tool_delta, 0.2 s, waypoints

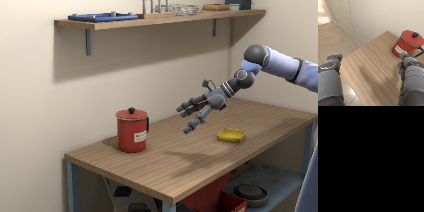R 105 494 1558, -79 61 1, -5 -8 100, 152, tips 0 -92 177, 15 90 178, -15 90 178. Base. Camera 708, 0 27 96, 100 -1 0

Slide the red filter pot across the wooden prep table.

R515522515486498512500t500500500i500500500m500500500 B500500500
